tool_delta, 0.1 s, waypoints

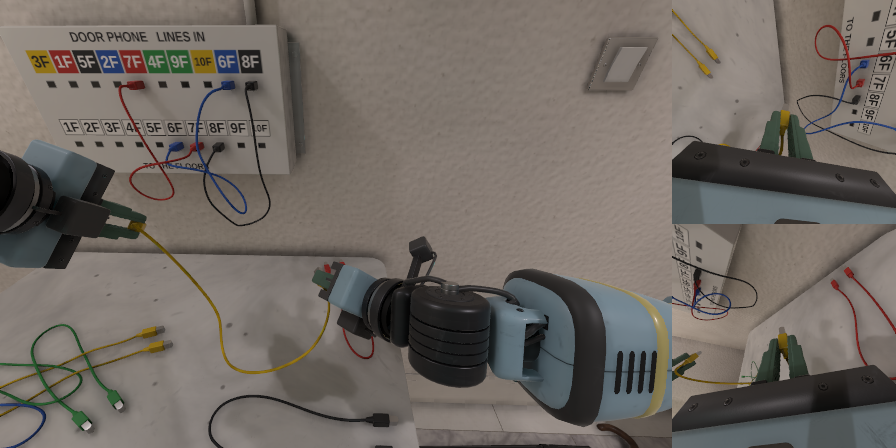R -16 296 326, -58 36 73, 71 67 22, 12. L -271 188 314, 7 66 75, 34 -72 60, 12. Base. Head 2 31. Camera 1207, 0 51 86, 100 0 0

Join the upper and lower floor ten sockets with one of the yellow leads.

R500501501500500500488 L500500501500500500488 E501501
